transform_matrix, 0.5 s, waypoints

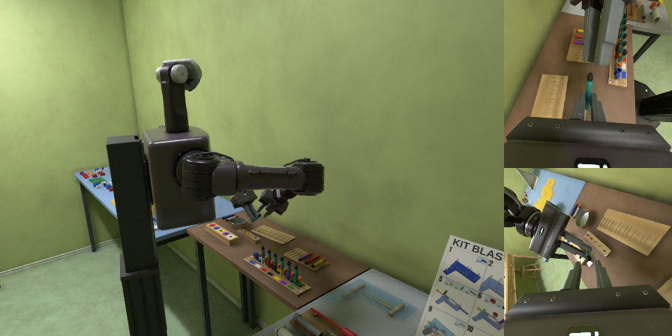R 403 224 171, -26 70 -67, 73 -31 -60, 25. L 384 284 126, 24 -61 -75, -93 -38 1, 10. Base. Camera -94 -1100 741, 32 91 -26, 94 -34 -5
right matrix: 0.631 0.733 -0.255 0.403 0.646 -0.314 0.695 0.224 0.429 -0.604 -0.672 0.171; gripper: 0.025
left matrix: 0.288 -0.927 0.241 0.384 -0.696 -0.375 -0.612 0.284 0.658 0.008 -0.753 0.126; gripper: 0.010
base: 0.000 0.000 0.000

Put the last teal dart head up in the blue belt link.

right matrix: 0.630 0.734 -0.253 0.401 0.647 -0.316 0.694 0.229 0.429 -0.601 -0.674 0.166
left matrix: 0.252 -0.940 0.230 0.382 -0.699 -0.341 -0.628 0.281 0.669 -0.003 -0.743 0.127; gripper: 0.009
